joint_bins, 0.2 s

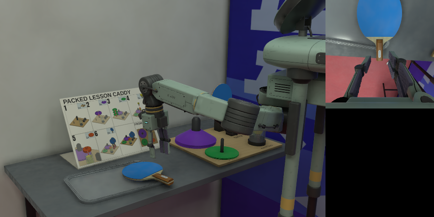R joints -102 103 80 109 70 99 -1, 528 311 131, -8 -6 -99, -15 -99 7, 46. Torso joints 605. Base. Camera -317 1322 643, 61 -75 -26, -77 -63 0

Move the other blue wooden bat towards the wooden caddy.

127 123 135 133 135 122 127 98 128 128 128 128
